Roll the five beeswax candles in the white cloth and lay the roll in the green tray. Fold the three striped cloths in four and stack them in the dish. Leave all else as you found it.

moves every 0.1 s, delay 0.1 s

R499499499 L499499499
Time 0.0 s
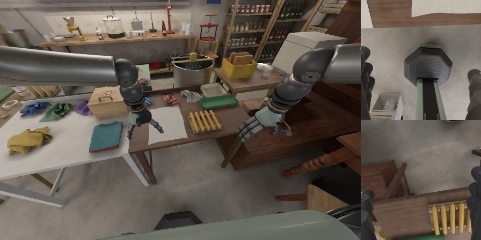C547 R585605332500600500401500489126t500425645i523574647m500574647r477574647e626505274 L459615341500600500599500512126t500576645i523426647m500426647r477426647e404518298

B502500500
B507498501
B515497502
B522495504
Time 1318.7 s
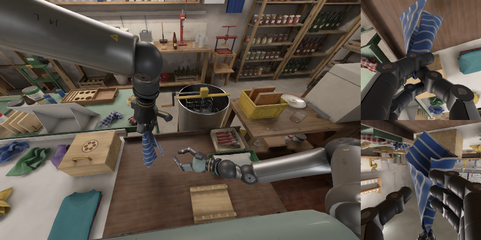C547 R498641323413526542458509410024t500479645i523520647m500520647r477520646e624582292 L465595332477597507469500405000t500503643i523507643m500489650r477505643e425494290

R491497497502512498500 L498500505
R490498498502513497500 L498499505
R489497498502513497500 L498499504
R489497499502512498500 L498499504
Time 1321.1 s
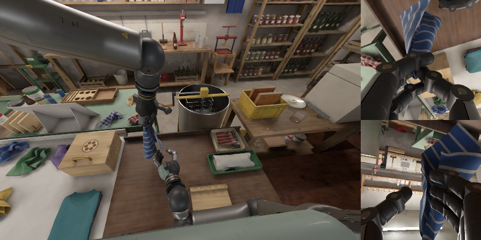C547 R481637326467528590411524461024t500479645i523520647m500520647r477520646e574635264 L464596341477597508469500405000t500503643i523507643m500489650r477505643e427495292

hold
hold
hold
hold
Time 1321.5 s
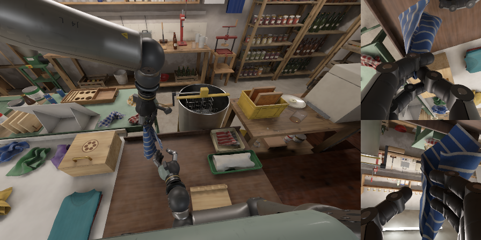C547 R481637326467528590411524460024t500479645i523520647m500520647r477520646e574635264 L464596341477597508469500405000t500503643i523507643m500489650r477505643e427495292

hold
hold
hold
hold
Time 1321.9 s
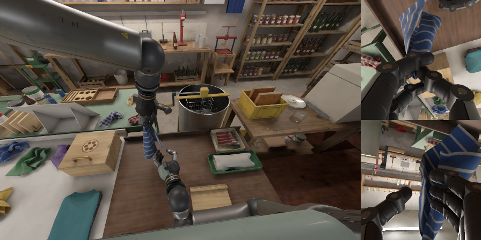C547 R481637326467528590411524460024t500479645i523520647m500520647r477520646e574635264 L464596341477597508469500405000t500503643i523507643m500489650r477505643e427495292

hold
hold
hold
hold
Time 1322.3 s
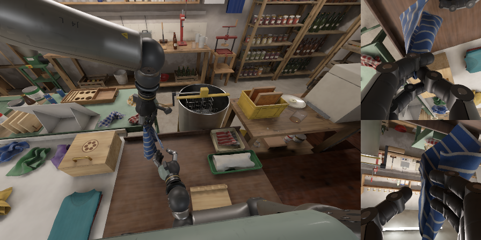C547 R481637326467528590411524460024t500479645i523520647m500520647r477520646e574635264 L464596341477597508469500405000t500503643i523507643m500489650r477505643e427495292

hold
hold
hold
hold
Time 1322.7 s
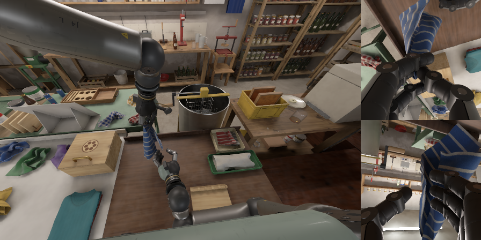C547 R481637326467528590411524460024t500479645i523520647m500520647r477520646e574635264 L464596341477597508469500405000t500503643i523507643m500489650r477505643e427495292

hold
hold
hold
hold
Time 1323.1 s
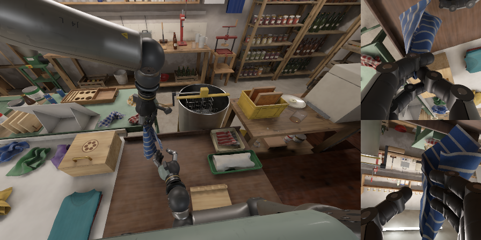C547 R481637326467528590411524460024t500479645i523520647m500520647r477520646e574635264 L464596341477597508469500405000t500503643i523507643m500489650r477505643e427495292

hold
hold
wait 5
R499499500i500499500m500499500r500499500e498501497
R498500501e498502493
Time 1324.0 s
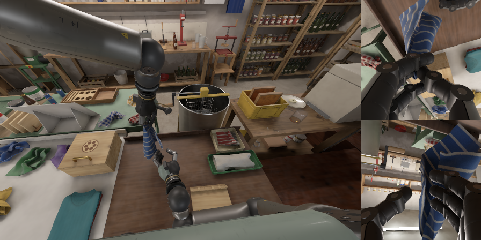C547 R481637326468528590411524461024t500479645i523520647m500520647r477520646e574635264 L464596341477597508469500405000t500503643i523507643m500489650r477505643e427495292

R498501501e498502493
R498501502e498502494
R497501503e498501495
R497501504t500501500i500499500m500499500r500499500e497501495
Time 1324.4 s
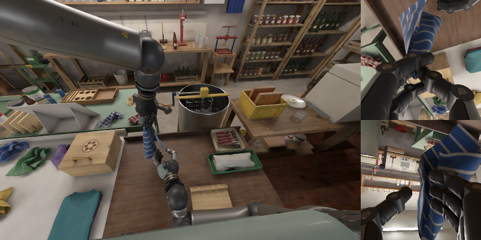C547 R480638328468528590411524461023t500479645i523519646m500519647r477519646e573636260 L464595341477597508469500405000t500503643i523507643m500489650r477505643e427495292

R497501504t500503500e497501495
R497502504t500501500e497501495
R497501505t500502500i500499500m500499500r500499500e497501495
R497501505t500500501e497501495
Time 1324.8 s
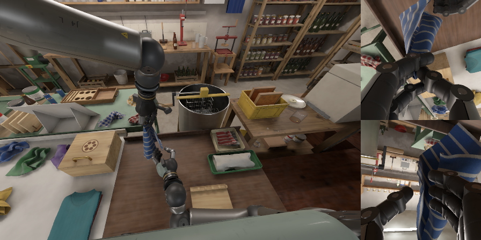C547 R479639330468528590411525461020t500480645i523518646m500518647r477518646e572637258 L464595341477597508469500405000t500503643i523507643m500489650r477505643e427495292

R498501505t500500501e497501496
R498501504t500499500e498501496
R498501505m500501500e497501496
R498501504t500500499e497501496
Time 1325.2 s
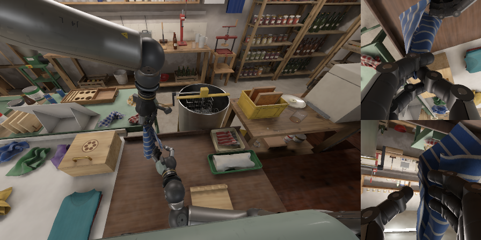C547 R477640333468528590411525461020t500480645i523518646m500518646r477518646e571637255 L464595341477597508469500405000t500503643i523507643m500489650r477505643e427495292

R498501504e498500499
R498501503
R499500503
hold
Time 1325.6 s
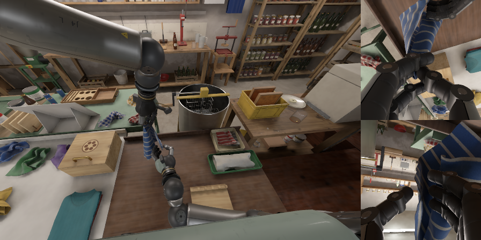C547 R477640335468528590411525461021t500480645i523518646m500518647r477518646e570637255 L464596341477597508469500405000t500503643i523507643m500489650r477505643e427495292

R500499500
hold
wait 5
R499501501t500503500i500497500m500497500r500497500
R498502502t500502500i500499500m500499500r500499500
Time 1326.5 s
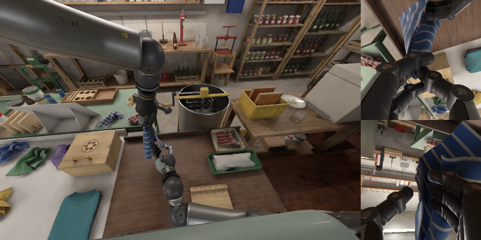C547 R477640335468528590411524460021t500480645i523518646m500518647r477518646e570637256 L464596341477597508469500405000t500503643i523507643m500489650r477505643e427495292

Rt500507498i500497499m500496499r500497499
R500500500t500501500i500498500m500498500r500498500
Rt500504500i500496500m500495500r500496500
Rt500502501
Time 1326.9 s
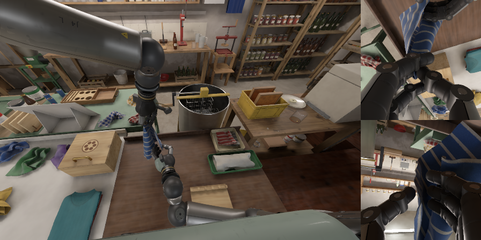C547 R476641336468528590411524460014t500484644i523515646m500515646r477515646e570637256 L464596341477597508469500405000t500503643i523507643m500489650r477505643e427495292

Rt500503501i500496500m500496500r500496500
R500499499t500504500i500496500m500495500r500496500
Rt500504500i500496500m500495500r500496500
Rt500505500i500496500m500495500r500496500
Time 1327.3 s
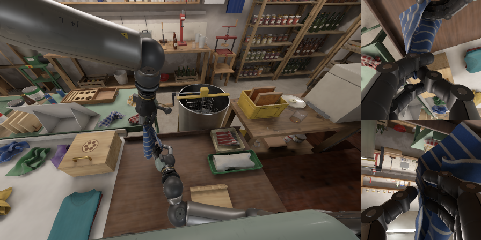C547 R476641336467528590411524460006t500487645i523511646m500511647r477511646e570637256 L464596341477597508469500405000t500503643i523507643m500489650r477505643e427495292

Ri500496500m500495500r500496500
Rt500504500i500496500m500495500r500496500
Rt500505500i500496500m500494500r500496500
Ri500495500m500493499r500496500
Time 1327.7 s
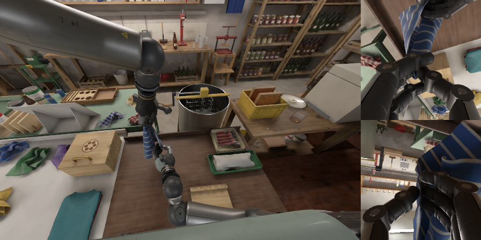C547 R476641336468528590411524460000t500489646i523507646m500507648r477506646e570637256 L464596341477597508469500405000t500503643i523507643m500489650r477505643e427495292

Rt500502499i500495500m500497499r500495500
Ri500495500r500495500
Rt500509496i500498499m500493497r500498499
Rt500515494i500496498m500489496r500497498
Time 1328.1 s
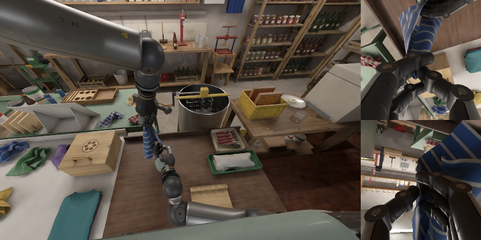C547 R476641336468528590411524460000t500489646i523502647m500507648r477502647e570637256 L464596341477597508469500405000t500503643i523507643m500489650r477505643e427495292

Rt500521490i500494496m500486494r500494496
Rr500495497
hold
Ri500499499
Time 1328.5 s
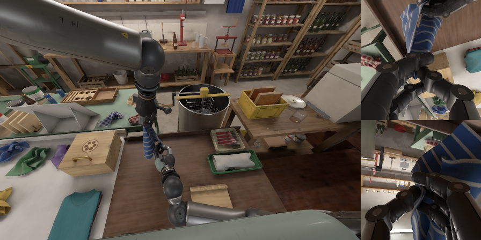C547 R476641336467528590411524460000t500492646i523496643m500509649r477497643e570637256 L464596341477597508469500405000t500503643i523507643m500489650r477505643e427495292

hold
hold
hold
hold
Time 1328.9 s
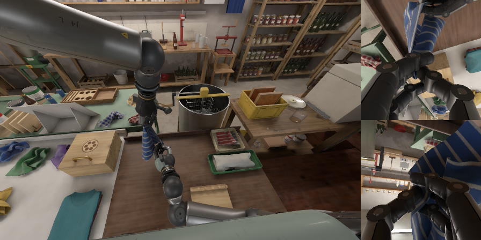C547 R476641336467528590411524460000t500494645i523496642m500510649r477497643e570637256 L464596341477597508469500405000t500503643i523507643m500489650r477505643e427495292

hold
hold
hold
hold
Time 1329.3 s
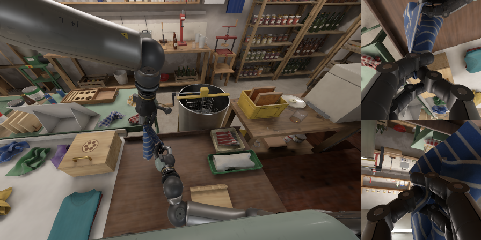C547 R476641336467528590411524460000t500494645i523496642m500511649r477497643e570637256 L464596341477597508469500405000t500503643i523507643m500489650r477505643e427495292

hold
hold
hold
hold
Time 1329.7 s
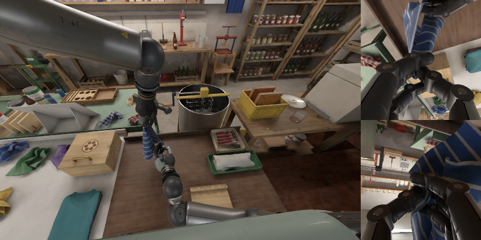C547 R476641336468528590411524460000t500494645i523496642m500511649r477497643e570637256 L464596341477597508469500405000t500503643i523507643m500489650r477505643e427495292

hold
hold
hold
hold
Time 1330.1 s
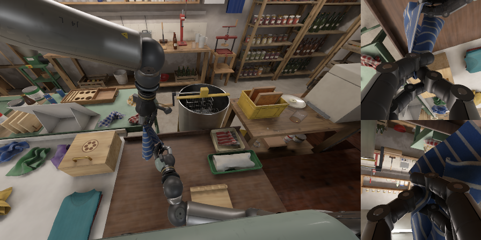C547 R476641336467528590411524460000t500494645i523496642m500511649r477497643e570637256 L464596341477597508469500405000t500503643i523507643m500489650r477505643e427495292

hold
hold
hold
hold
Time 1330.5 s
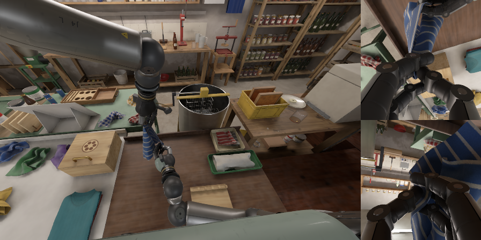C547 R476641336467528590411524460000t500494645i523496642m500511649r477497643e570637256 L464596341477597508469500405000t500503643i523507643m500489650r477505643e427495292

hold
hold
hold
hold
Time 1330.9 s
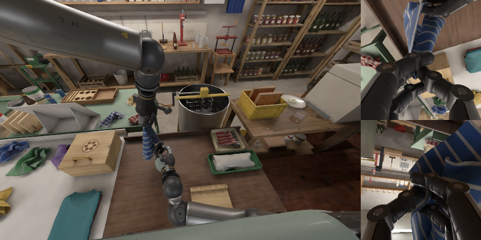C547 R476641336467528590411524460000t500494645i523496642m500511649r477497643e570637256 L464596341477597508469500405000t500503643i523507643m500489650r477505643e427495292

hold
hold
hold
hold
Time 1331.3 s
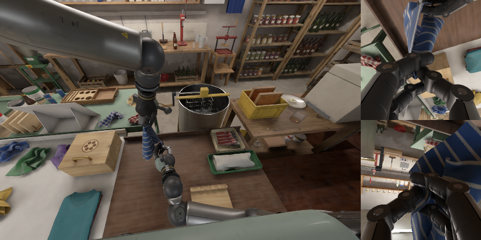C547 R476641336467528590411524460000t500494645i523496642m500511649r477497643e570637256 L464596341477597508469500405000t500503643i523507643m500489650r477505643e427495292

hold
hold
hold
hold
